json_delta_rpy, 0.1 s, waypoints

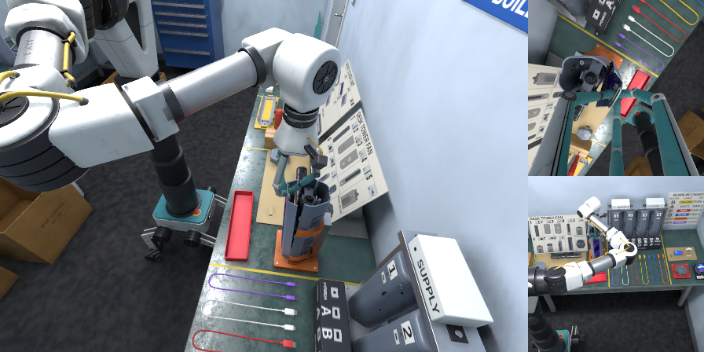R 530 -373 314, 0 0 -100, -100 0 0, 0, tips 0 -7 197, 4 3 197, -2 4 198. Base. Camera 500 -735 754, -5 67 -74, 99 12 4

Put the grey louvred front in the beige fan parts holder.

{"arm": {"position": {"x": -21.0, "y": 0.9, "z": 10.1}, "rotation": {"roll": 0.2, "pitch": 0.3, "yaw": 0.0}, "grip": 0.48, "thumb": {"thumb_x": 0.0, "thumb_y": 43.3, "thumb_z": -24.1}, "index": {"index_x": -49.8, "index_y": -29.7, "index_z": -39.3}, "middle": {"middle_x": 49.9, "middle_y": -31.1, "middle_z": -41.4}}, "base": {"forward": -0.2, "left": 0.3, "turn_left": 0.0}}
